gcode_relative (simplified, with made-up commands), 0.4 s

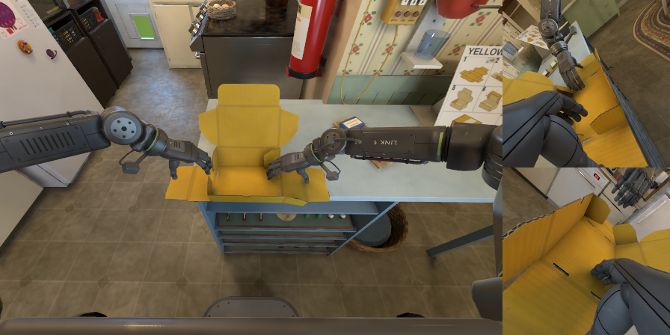R 502 -115 806, 1 2 -100, 11 99 2, 81, tips 15 -21 97, 17 99 98, 3 101 99, -11 100 96, -24 100 76. L 459 163 900, -1 0 -100, -23 97 0, 76, tips 13 5 104, 17 -83 105, 3 -83 105, -11 -84 102, -23 -84 88. Base. Head 0 52. Camera 147 2 1342, 60 0 -80, 0 -100 0

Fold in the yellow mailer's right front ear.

T1 M100 (middle) 0.1 -1.1 0.0
T2 G91 G1 X1.9 Y-21.7 Z4.6 A-0.3 B1.4 C16.4 S76.2
T2 M100 (thumb) 0.0 1.4 0.8
T2 M100 (index) 0.1 -4.5 -1.2
T2 M100 (middle) 0.0 -1.1 0.3
T2 M100 (little) 0.8 0.2 -0.2
